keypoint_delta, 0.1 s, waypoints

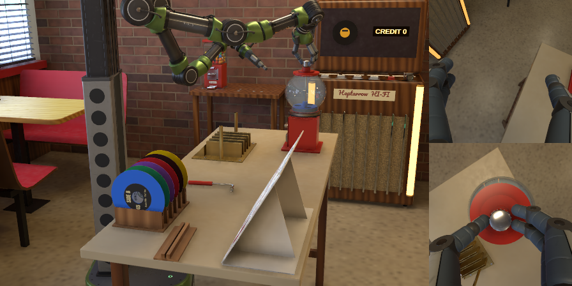R 393 299 2231, 23 94 25, 74 0 -67, 29, tips 0 -23 145, 12 23 147, -12 22 146. L 242 378 2675, 74 67 8, 11 0 -99, 126, tips 0 74 145, 12 -72 147, -12 -72 147. Base. Camera 690, 0 28 96, 100 2 0

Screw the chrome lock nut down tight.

R500500498499500498494500506t500500500i500500500m500500500 L500500500t500500500i500500500m500500500 B500500499
